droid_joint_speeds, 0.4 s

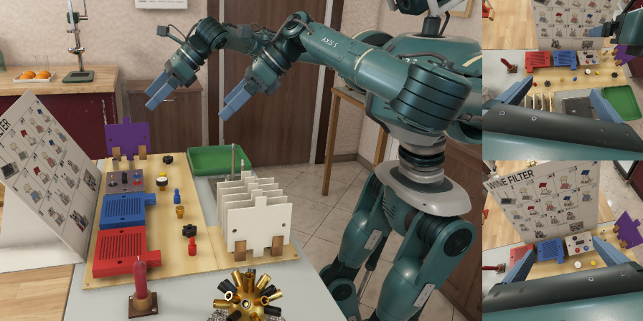R joints 95 20 -81 72 55 -74 -126, 690 -95 270, 71 0 -70, 0 -100 0, 110. L joints 103 33 -83 109 66 -80 60, 535 67 289, 66 -16 -73, -27 -96 -4, 110. Torso joints 464. Base. Camera 697 840 522, -22 -88 -41, -97 23 2

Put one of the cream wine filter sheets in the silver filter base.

[0.00, 0.00, 0.00, 0.00, 0.00, 0.00, 0.00, 0.00, -0.07, -0.02, 0.11, 0.03, 0.24, -0.45, 0.44, 0.00, -0.001, 0.000, 0.000, 0.000]
